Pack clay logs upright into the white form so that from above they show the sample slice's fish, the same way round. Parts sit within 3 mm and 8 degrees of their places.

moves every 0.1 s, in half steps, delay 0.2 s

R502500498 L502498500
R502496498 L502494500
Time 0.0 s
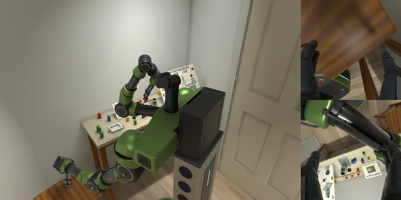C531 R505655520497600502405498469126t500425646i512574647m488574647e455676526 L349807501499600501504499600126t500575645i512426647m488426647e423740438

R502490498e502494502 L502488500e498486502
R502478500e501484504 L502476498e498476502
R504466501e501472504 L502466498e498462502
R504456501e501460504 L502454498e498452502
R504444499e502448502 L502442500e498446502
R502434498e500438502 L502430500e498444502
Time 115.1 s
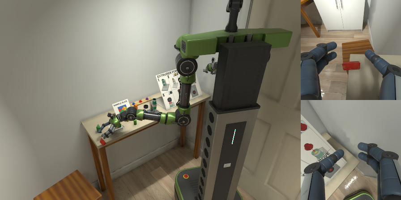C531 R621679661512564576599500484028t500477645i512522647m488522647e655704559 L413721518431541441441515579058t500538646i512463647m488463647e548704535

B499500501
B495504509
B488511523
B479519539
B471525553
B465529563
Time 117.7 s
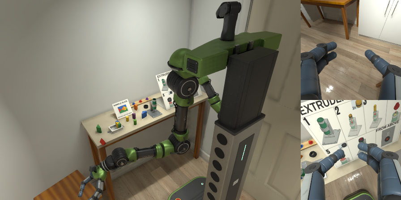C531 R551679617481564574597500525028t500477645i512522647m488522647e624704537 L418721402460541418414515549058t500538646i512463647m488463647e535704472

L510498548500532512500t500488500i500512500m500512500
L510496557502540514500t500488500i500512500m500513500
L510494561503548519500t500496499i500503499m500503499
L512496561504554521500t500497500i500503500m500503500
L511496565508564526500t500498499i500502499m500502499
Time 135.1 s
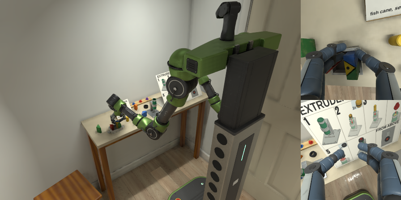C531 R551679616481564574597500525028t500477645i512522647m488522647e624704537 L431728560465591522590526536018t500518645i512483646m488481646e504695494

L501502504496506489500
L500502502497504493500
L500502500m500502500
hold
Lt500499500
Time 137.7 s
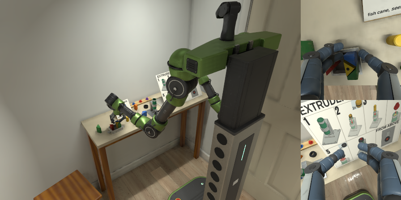C531 R551679617481564574597500525028t500477645i512522647m488522647e624704537 L431727561469592522591523534030t500524646i512477647m488477646e501694495

L502472476484424473500
L502484480486408467500
L502490480489400470500
L503492480495396471500
L504494478501396472500
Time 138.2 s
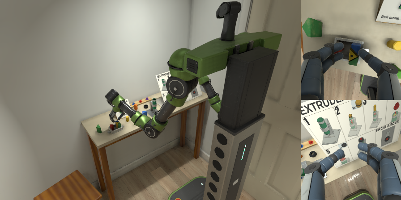C531 R551679616481564574597500525028t500477645i512522647m488522647e624704537 L431720556472596506574518565030t500524646i512477647m488477646e500694496

L502496478505396472500
L502498478508396475500
L502498478510396475500
L502498476514398478500
L503498474516404480500
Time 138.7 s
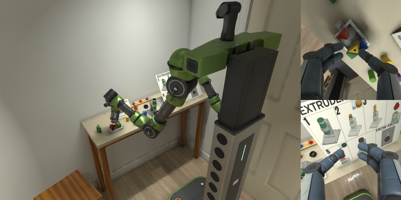C531 R551679616481564574597500525028t500477645i512522647m488522647e624704537 L432720551494600492516509598030t500524646i512477647m488477646e500694495

L504500476517416485500
L504500478514434488500
L503500484509454494500
hold
L501498494502488498500
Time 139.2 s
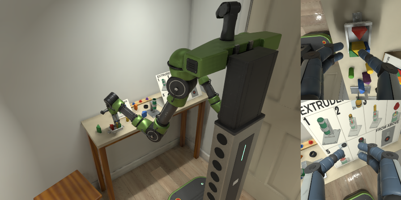C531 R551679616481564574597500525028t500477645i512522647m488522647e624704537 L432720547509600504455501590030t500524646i512477647m488477646e504697490

hold
hold
hold
L504506499500500502500
L504514499
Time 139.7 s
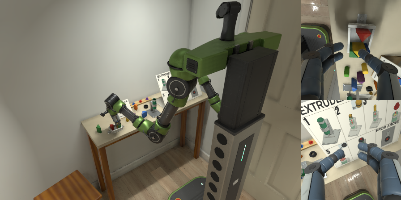C531 R551679617481564574597500525028t500477645i512522647m488522647e624704537 L432720546511599507446500584030t500524646i512477647m488477646e506697488

L504526499497500504500
L504536499497500506500
L502544498497500506500
L502546498
L502538498
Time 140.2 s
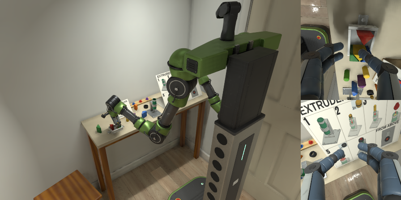C531 R551679616481564574597500525028t500477645i512522647m488522647e624704537 L432724546509599506445500584030t500524646i512477647m488477646e507698488

L504530499
L504518501500500502500
L506508503
L507502505
L507498507
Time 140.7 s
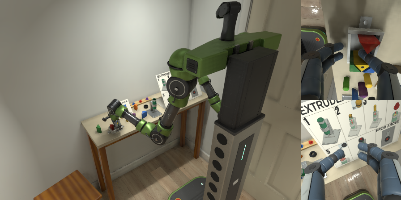C531 R551679616481564574597500525028t500477645i512522647m488522647e624704537 L433731546507600505445500584030t500524646i512477647m488477646e510699486

L505498505
hold
hold
L500496498
L499494496t500501500
L497484495
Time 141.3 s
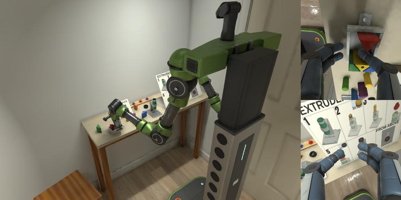C531 R551679616481564574597500525028t500477645i512522647m488522647e624704537 L433731547507600505445499584030t500524646i512477647m488477646e511699487

L499474496
L500456498
L500442498
L500442498
L502452498
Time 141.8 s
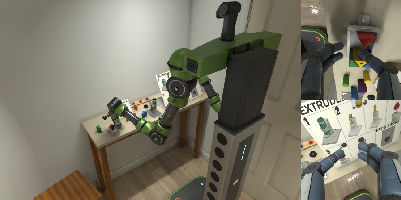C531 R551679616481564574597500525028t500477645i512522647m488522647e624704537 L433727546507600505445499584031t500525646i512477647m488477646e510699487

L502468498
hold
hold
hold
hold
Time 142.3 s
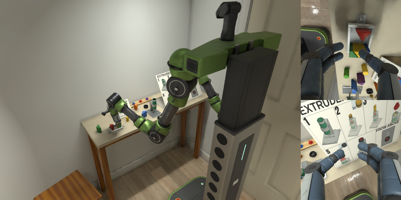C531 R551679616481564574597500525028t500477645i512522647m488522647e624704537 L433719546507600505445499584031t500525646i512477647m488477646e507698488

L496498479500498500500t500503500i500496500m500496500
L490496454502494502500t500506500i500493500m500493500
L480494417502486502500i500494500
L471494389503480505500
L465492366505472507500
L461494351505466507500
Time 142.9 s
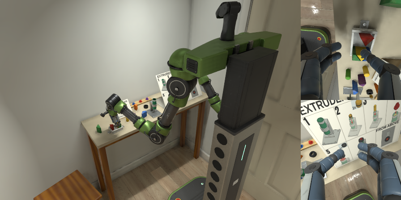C531 R551679617481564574597500525028t500477645i512522647m488522647e624704537 L431719540506600506443499582041t500530646i512471647m488472647e508698486

L461494343505460509500
L459500338504456511500
L459506338504452513500
L459514338504450513500
L461522341503448515500
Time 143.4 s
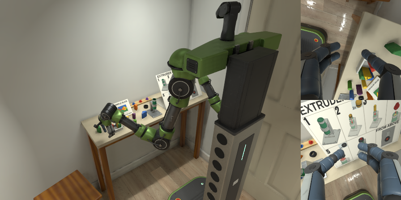C531 R551679616481564574597500525028t500477645i512522647m488522647e624704537 L423718512499599510426493567044t500531646i512470647m488470647e512701477

L461532343502446514500
L462542345501446516500
L462552347499446516500
L463560351499446516500
L465568354497446516500
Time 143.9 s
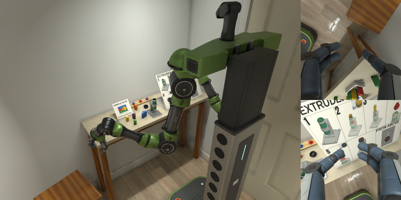C531 R551679616481564574597500525028t500477645i512522647m488522647e624704537 L414723481486598511408483537044t500531646i512470647m488470647e518702471

L466576358497448516500
L465582362496450513500
L465584364494454513500
L465586366494456513500
L466584370494462511500
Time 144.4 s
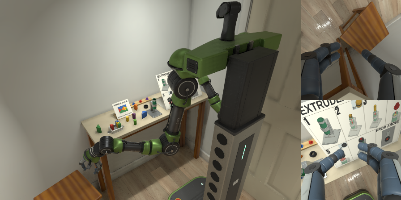C531 R551679616481564574597500525028t500477645i512522647m488522647e624704537 L406737452474597504403474502044t500531646i512470647m488470647e520702469

L469578379494468509500
L475564398495476507500
L479548421497482506500
L488530451
L494514477498494502500
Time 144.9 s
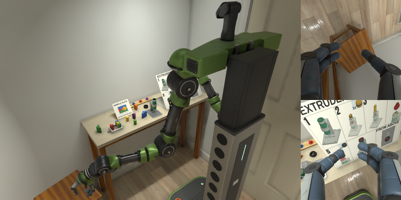C531 R551679616481564574597500525028t500477645i512522647m488522647e624704537 L399753427468595494408468479044t500531646i512470647m488470647e514701464

L499504492
hold
hold
hold
R502496498 L502494500
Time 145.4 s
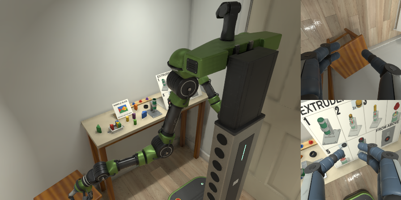C531 R551679616481564574597500525028t500477645i512522647m488522647e624704537 L397757420468594491409466475044t500531646i512470647m488470647e511700462

R502486498e500488500 L502486500e500488500
R504472499e500474500 L502472500e500474500
R504456501e500458500 L502456500e500458500
R504442501e497448504 L502440498e502450500
R504432501e493444507 L502430498e502444500
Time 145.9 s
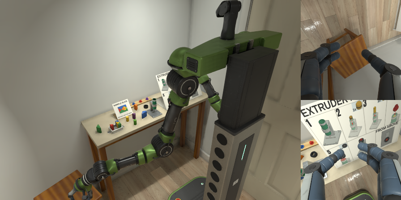C531 R551677616481564574597500525028t500477645i512522647m488522647e623702537 L397754420468594491409466475044t500531646i512470647m488470647e511698462

R502434498e495442505 L502432498e502444500
R502438498e497442504 L502436500e500444500
R502442498e500444500 L502440500e500444500
R504442501e500444500 L504440501e500444500
R504442501e500444500 L504440501e500444500
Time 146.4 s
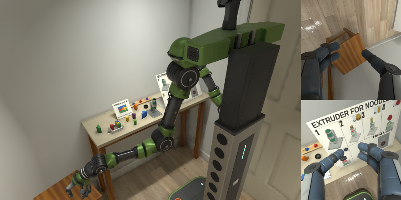C531 R551664616481564574597500525028t500477645i512522647m488522647e622691538 L397742420468594491409466475044t500531646i512470647m488470647e511688462

R504442501e500444500 L504442499e500444500
R504444499e500444498 L502442498e500444500
R504446499e502444498 L502444498e500444500
R504444499e500444500 L502442500e500444500
R504444499e502444498 L502444500e500444500
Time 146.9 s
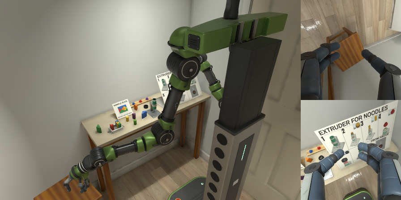C531 R551653616481564574597500525028t500477645i512522647m488522647e622680538 L397731420468594491409466475044t500531646i512470647m488470647e511677462

R504444499e500444498 L502444500e500444500
R504450499e505444497 L502448498e500444500
R502460500e510448492 L504458499e500446500
R502474500e507464493 L504472499
hold
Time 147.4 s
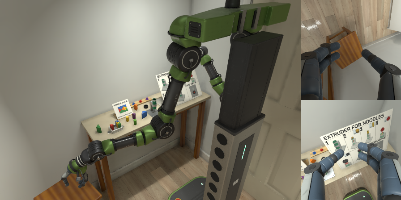C531 R551643616481564574597500525028t500477645i512522647m488522647e623669538 L397720420468594491409466475044t500531646i512470647m488470647e511666462

R504494499
hold
hold
B501499497
B506494488
B514486472
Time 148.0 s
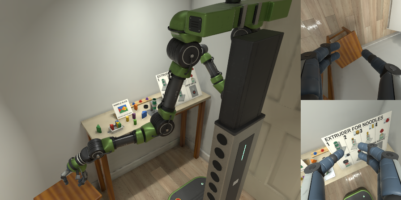C531 R551640616481564574597500525028t500477645i512522647m488522647e623665537 L397718420468594491409466475044t500531646i512470647m488470647e511661462

B522477456
B528471444
B533466435
B535464430
B534464431
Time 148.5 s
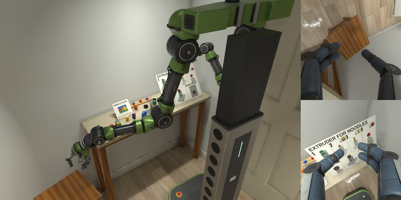C531 R569640631490564576599500513028t500477645i512522647m488522647e632665545 L393718455467594495407466486044t500531646i512470647m488470647e512661484

B530467436
B526471445
B520478457
B513486473
B506495489
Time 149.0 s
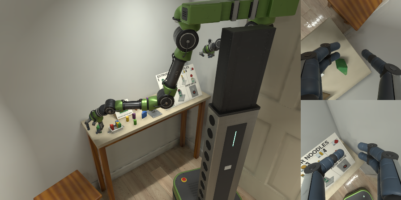C531 R612641658508564576599500490028t500477645i512522647m488522647e651665557 L399718529466594502406466509044t500531646i512470647m488470647e520661527

hold
hold
hold
hold
hold
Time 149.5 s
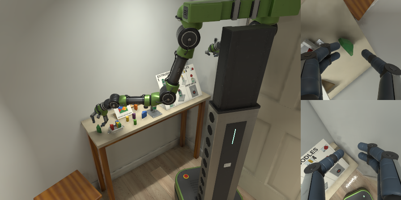C531 R620640661512564576599500485028t500477645i512522647m488522647e656665559 L401718542467594504407466513044t500531646i512470647m488470647e523661535

hold
hold
hold
R501498496 L500500498
L500506498
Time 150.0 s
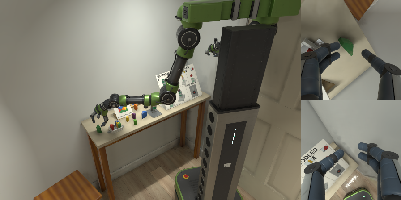C531 R621641661512564576599500485028t500477645i512522647m488522647e655665560 L402718543466594504407466513044t500531646i512470647m488470647e522661535

L500514500
L498526502
L496538501
L494546501
L494548499502500500500
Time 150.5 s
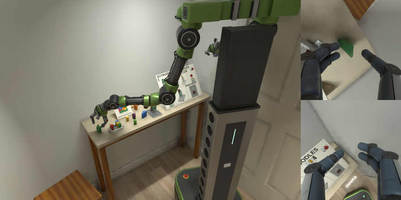C531 R620640661512564576599500485028t500477645i512522647m488522647e655665559 L401720543467594504407466513044t500531646i512470647m488470647e522661535

L496540499
L498528498
L500516498
L502506498
hold
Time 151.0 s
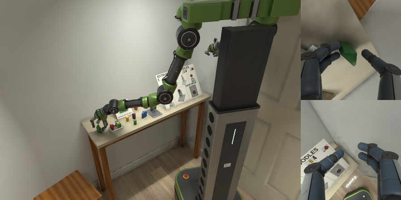C531 R620640661512564576599500485028t500477645i512522647m488522647e655665559 L400729543467594505407466513044t500531646i512470647m488470647e518660535

hold
hold
Lt500491500i500509500m500508500
Lt500488500i500512500m500512500
Lt500494500i500504500m500505500
Lt500495498i500504499m500504499
